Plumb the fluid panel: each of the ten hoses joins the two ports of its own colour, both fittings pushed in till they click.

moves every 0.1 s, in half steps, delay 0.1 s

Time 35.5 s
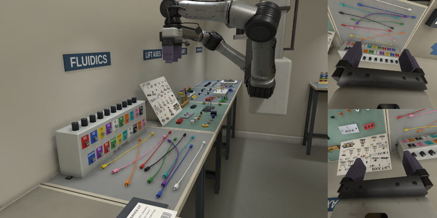C514 R515520615500600500464500407094e582490659 L511509494500600500464500407094e586479464

hold
B500502500
B500509500
B500519500
B500529500
B500538500
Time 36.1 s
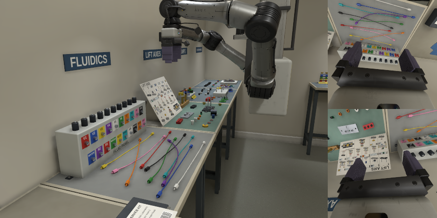C514 R514520613500600500464500407094e581490656 L510510492500600500464500407094e585479461

B500546500
B500553500
B500560500
B500565500
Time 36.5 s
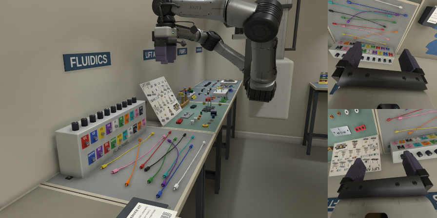C514 R507520596500600500464500407094e574490639 L504510475500600500464500407094e578479445

B500569500
B500571500
B500573500
B500574499
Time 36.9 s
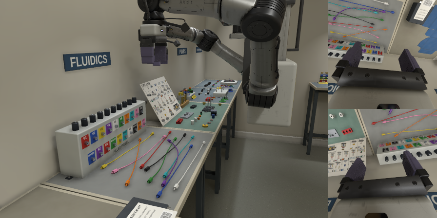C514 R497520569500600500464500407094e564490613 L494509448500600500464500407094e568479419

B500573499
B500570500
B500566500
B500562500
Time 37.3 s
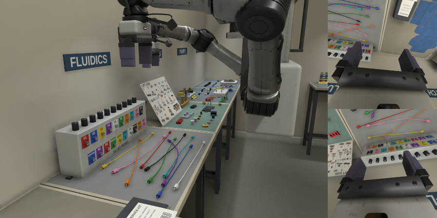C514 R486520541500600500464500407094e554490585 L483509420500600500464500407094e557479391

B500556500
B500549500
B500541500
B500532500
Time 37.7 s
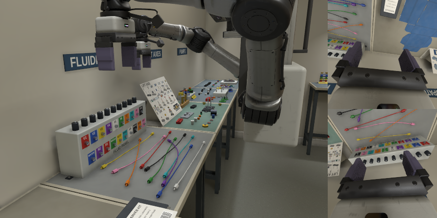C514 R478520519500600500464500407094e545490563 L474509398500600500464500407094e549479369

B500523500
B500513500
hold
hold
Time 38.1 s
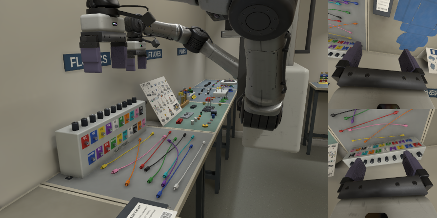C514 R474520509500600500464500407094e541490553 L470509389500600500464500407094e545479359

hold
hold
hold
hold
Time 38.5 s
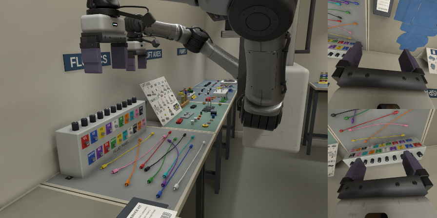C514 R474520510500600500464500407094e541490553 L471509389500600500464500407094e545479359

hold
hold
R501500497498500501500
R500502491496502500500
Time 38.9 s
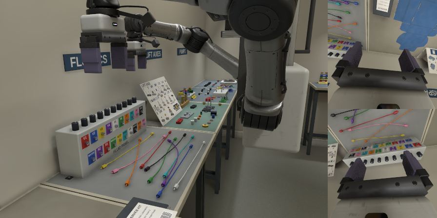C514 R474520510500600500464500407094e541490553 L471509389500600500464500407094e545479359

R499504485492504502500
R498508479487504502500e502498504
R500508473483506502500e505496504
R499508467479510502500e505496504
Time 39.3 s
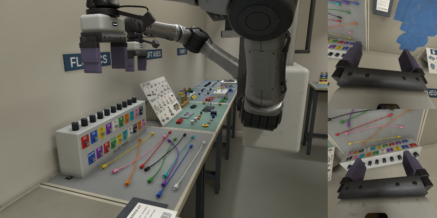C514 R474521506499600493462493408094e541490554 L471509389500600500464500407094e545479359

R500510460474512502500e505498506
R499508453470514502500e505498509
R500506448467518501500e505498511
R500502444462522499500e505498511
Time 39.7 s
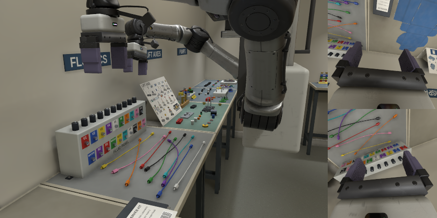C514 R474523497496597475454476415094e542489555 L471509389500600500464500407094e545479359

R500500442458524497500e506498512
R500496442456528493500e506498512
R499492440453534491500e507496514
R496488444449538488500e507496514
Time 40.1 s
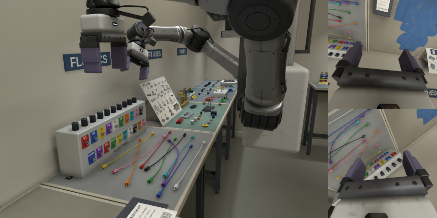C514 R474523485492585449438455435094e543489557 L471509389500600500464500407094e545479359

R492484450446542483500e508498516
R487482457446548478500e508498516
R482480464444552475500e508498516
R477480476444556470500e511498517
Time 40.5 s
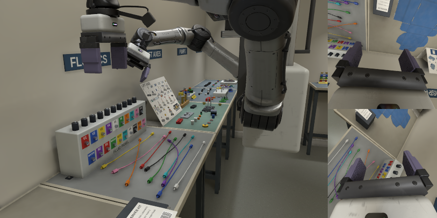C514 R472520475481563425417448478094e545488560 L471509389500600500464500407094e545479359

R470484490445560467500e511498517
R464490505446564465500e511498517
R459496521445568463500e510498520
R456508538446572460500e510498520
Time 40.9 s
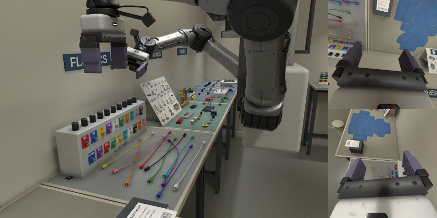C514 R465517474458539418410472533094e547488563 L471509389500600500464500407094e545479359

R458520555449576457500
R461536569452578455500
R468548583455582456500
R479562596459584456500e513498516
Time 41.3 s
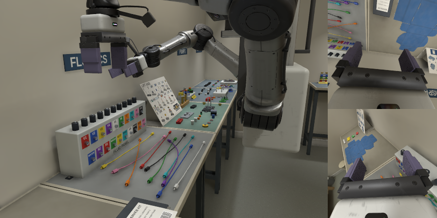C514 R457522486428530438440518578094e549487567 L471509389500600500464500407094e545479359

R496572606465584457500
R511580614469584457500
R529586618475586459500
R547588618480586461500e511498512
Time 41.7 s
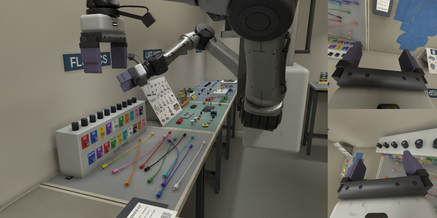C514 R457537508413544478503549587094e552487570 L471509389500600500464500407094e545479359

R564586616487584462500e510500515
R579582610493580463500e509498513
R593572603499576467500e510496511
R603564596504574469500e510498511
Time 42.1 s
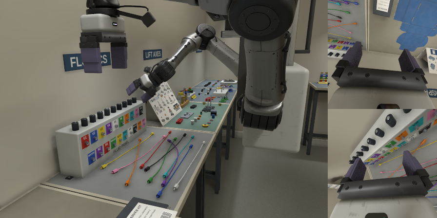C514 R471555531428566521561547563094e554487574 L471509389500600500464500407094e545479359

R607552587509570469500e509500509
R609540577511564469500e508498507
R608528566515558472500e506498508
R606520558516552474500e506498508
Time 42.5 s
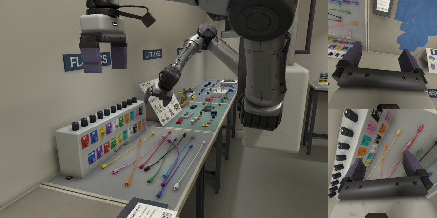C514 R493565549461575553592528528094e556486576 L471509389500600500464500407094e545479359

R599512548517546476500e505500506
R591502541518540477500e507500505
R580496533520534481500e505500504
R569494525518528482500e502500504
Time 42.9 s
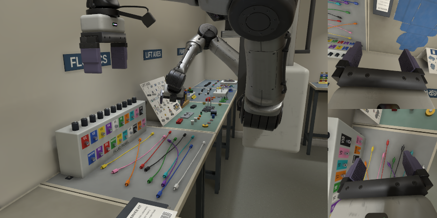C514 R513567559493572569599511499094e558486578 L471509389500600500464500407094e545479359

R557494520515524486500e501500502
R546492515512518487500e503500501
R535492511511514490500e501500502
R523494506508510494500e501502502
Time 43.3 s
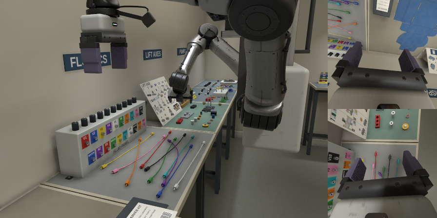C514 R525565563511564576599502484094e559486579 L471509389500600500464500407094e545479359

R511498503e500502500
hold
hold
R500500500
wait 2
L501500497
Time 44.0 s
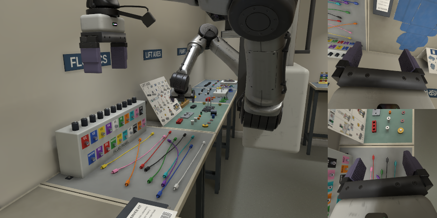C514 R527565563515562577598501481094e559486579 L471509389500600500464500407094e545479359

L504502494500498500500
L505504488500494500500
L509504482502492499500
L511506474502490499500
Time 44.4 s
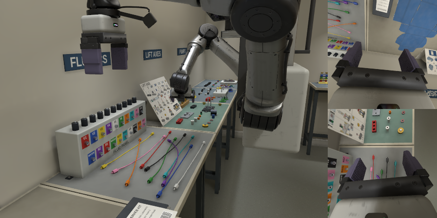C514 R527565563515562577598501481094e559486579 L471510387500600500466500406094e546480358

L516508469502488499500
L518512466502486499500
L521516462502484499500e520526469
L523520457503482496500e520532465
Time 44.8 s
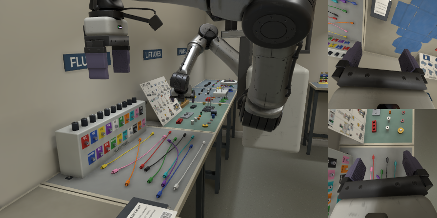C514 R527565563515562577598501481094e559486579 L475512381501600502475502403094e549482354

L525524456503480496500e522534464
L526528455503478496500e523536466
L527534457504478495500e522542464
L526538460504478495500e519548463
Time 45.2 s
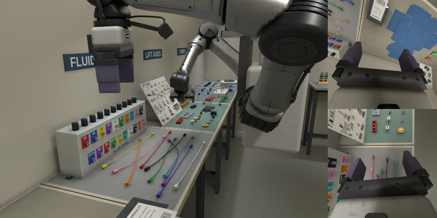C514 R527565563515562577598501481094e559486579 L480517372502600504489504401094e554490347

L527542464504478494500e518552464
L524548468504478494500e514556466
L522552473505480493500e510562466
L518558482504484491500e503568467
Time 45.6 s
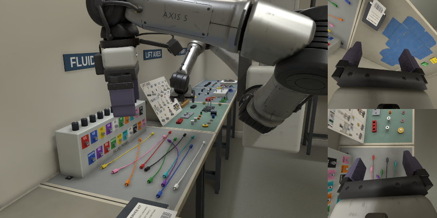C514 R527565563515562577598501481094e559486579 L485526365505600508505508400094e558500339

L510570493508492489500e492574471
L498584510512504489500e476584474
L484600535515518490500e458594479
L474608563520534490500e435602488
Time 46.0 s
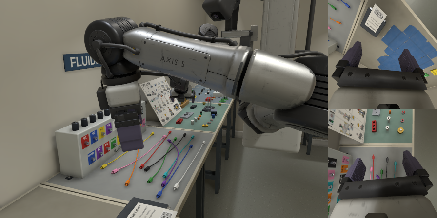C514 R527565563515562577598501481094e559486579 L486542364512598515509514401094e557516333

L468608586521546492500e418602502
L467598607520552494500e407592516
L471584623516556496500
L476570633514560497500e396566542
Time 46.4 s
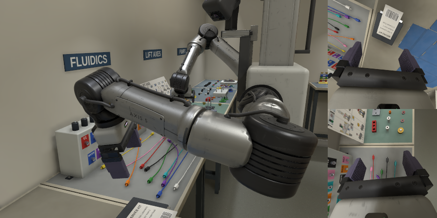C514 R527565563515562577598501481094e559486579 L480563383523594523478528407094e541536333

Re497496499 L481556640512562501500e393550555
L490542644508564503500e393532564
L500530646504568507500e392512575
L507520642500568509500e395494585
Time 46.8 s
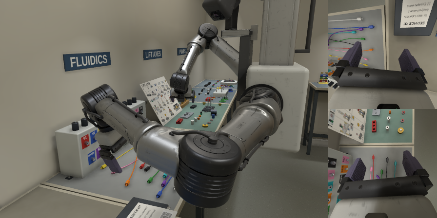C514 R527565563515562577598500481094e559486579 L477574412532593516440534428094e520547343

L515512630494566510500e406480588
Re497496499 L520506618490564512500e413466594
L524502604487562514500e426454596
L527500592485560514500e438442594
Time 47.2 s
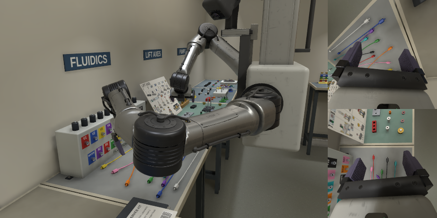C514 R527565563515562577598501481094e559485579 L480576438528596497411525462094e499543362

L528496578480558514500e450428595
L524494564479554515500e461422596
L521494550475550517500e473422592
L517492538473546518500e484418587
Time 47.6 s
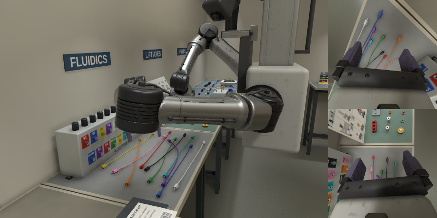C514 R527565563515562577598501481094e559486579 L485575453512596474401512498094e488530382

L515490529472542516500e494420584
L509488518472538516500e505416576
L505486509471534515500e512422572
L502484504471528515500e518426567
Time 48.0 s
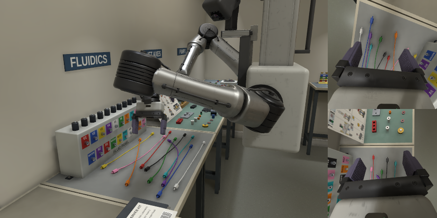C514 R527565563515562577598501481094e559486579 L488573458490589455404503526094e486513399

L499484498472524516500e522432561
L497482495474522515500e525438554
L496480493475518513500e526444552
L494480492477514512500e526450543
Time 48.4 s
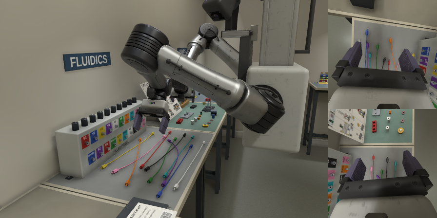C514 R527565563515562577598501481094e559486579 L487570458472576442409500542094e491498412

L493482490480512510500e525458536
L495484491484510508500e523466528
L496486493486508507500e519472524
L496488493489506505500e516478519
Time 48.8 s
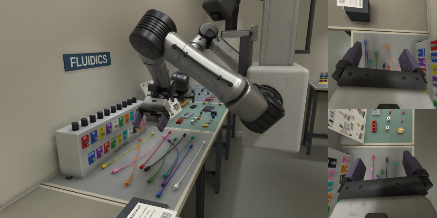C514 R527565563515562577598501481094e559486579 L486566456462566435413500550094e496489419

L495492496493504504500e511484512
L496494497
L500498500498500501500
hold
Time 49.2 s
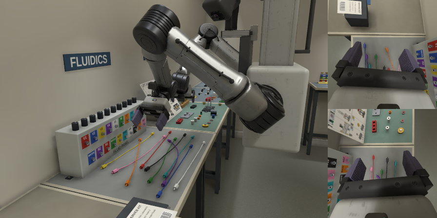C514 R527565563515562577598501481094e559486579 L485565455459562433414500552094e498486422

hold
hold
R500498500 L499498498
R500490500e499494503 L499490498e500490500
R500476500e499478503 L500476500e500474500
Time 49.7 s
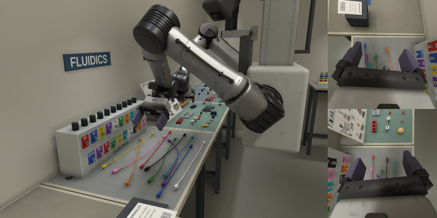C514 R527565563515562577598501481094e559486579 L486565455459562432414500552094e498486422

R500460500e500462500 L501460502e500460500
R500448500e504452500 L500448500e503452496
R500444500e504450500 L500444500e504450495
R500450500e503454501 L500450500e502452499
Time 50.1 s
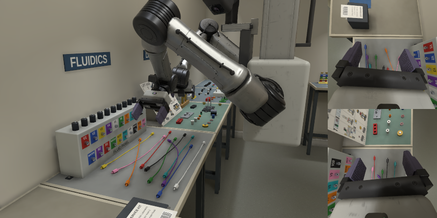C514 R527557563515562577598501481094e560479579 L486557455459562433414500552094e499479422

R500454500e500456500 L500456500e500456500
R500456500e497458499 L500456500e500456500
R500456500e499456498 L500456500e500456500
R500462500e495460498 L500462500e497460504
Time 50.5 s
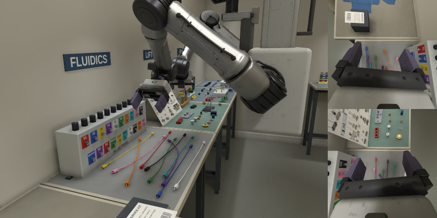C514 R527547563515562577598501481094e560469579 L486547455459562432414500552094e499469422

R500476500e490470498 L500476500e495470507
hold
hold
hold
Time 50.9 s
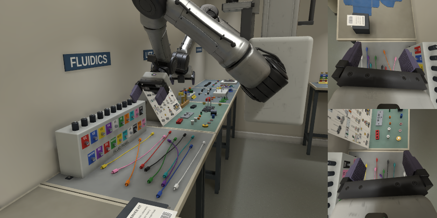C514 R527542563515562577598501481094e559463579 L486542455459562432414500552094e498463422

hold
hold
R494524510502502499500 L496526509500498500500
R486554521 L492554520498494501500
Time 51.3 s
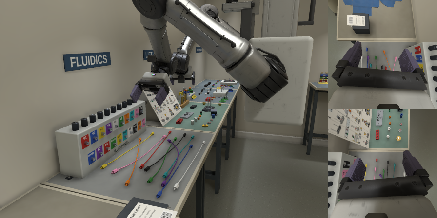C514 R527542563515562577598501481094e559463579 L486542455459562432414500552094e498463422

R475580535502504499500 L486580534498490501500
R470592542502506499500 L484592544499488503500
R467602546502506499500e457584522 L483602547498486501500e469578581
R467604546502506499500e464596530 L483604547498486501500e476582580
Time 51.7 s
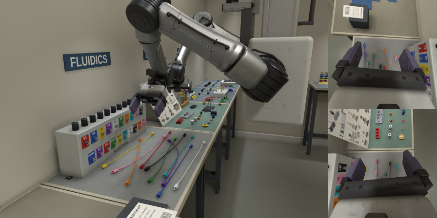C514 R523556569518560578598500478094e552473582 L483556461463561429411500546094e492474434

R470604547502506499500e469596527 L483604547498486501500
R469604545504506498460e474606529 L485604546499486503460
R469606541503504501460e479606524 L486604543498488501460
R473606536503504501460e487612522 L487604540498490501460e488608547
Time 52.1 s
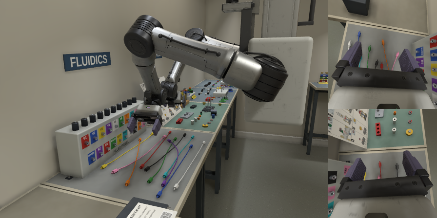C514 R516578579522559578596499473094e545493587 L480578471471559425407500536094e488492449

R477598530503502501460e488596513 L489598535498492501500e489608528
R482588523502502499460e492588506 L493588526498494501460e495596521
R486572512500502500462e498576505 L495572516501496502460e500570518
R492562506 L497562511501498502467
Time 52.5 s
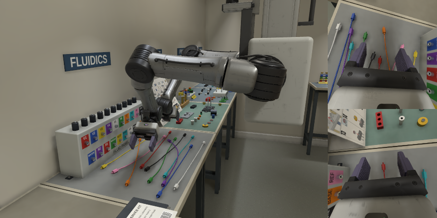C514 R512598585524557578596499471065e542514590 L478598478475557422405500530069e486513457

R497546504 L498546505
R498532501 L498532501e500534500
R500516500 L497516499e498520496
Le498510496
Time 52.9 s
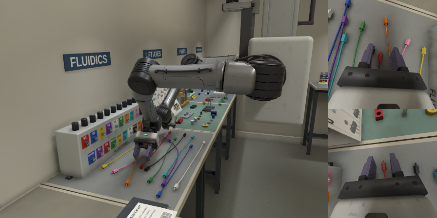C514 R511608586525557578595499470036e541524589 L477608480476557422404499529039e486523459

hold
hold
hold
hold
R498510501501500502492 L501508502499500498486
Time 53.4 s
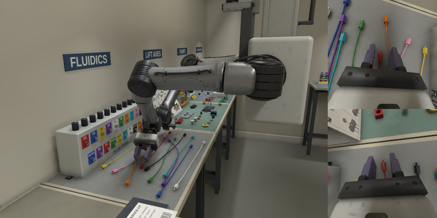C514 R511609586525557578595499470036e541524589 L477609479476557422404499529036e486524459

R498520501 L502518504
R497528499e502532499 L502526504
R499528498e507540505 L501528502e502534499
R500524500e507532505 L500524500e499532489
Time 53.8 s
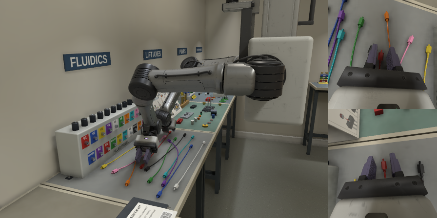C514 R510613586524557578595500470033e541527589 L477613480476557421404500529022e487527460

R501516502 L502516499502498499500e497526490
R500508500500500500500 L500508500e498512492
hold
hold
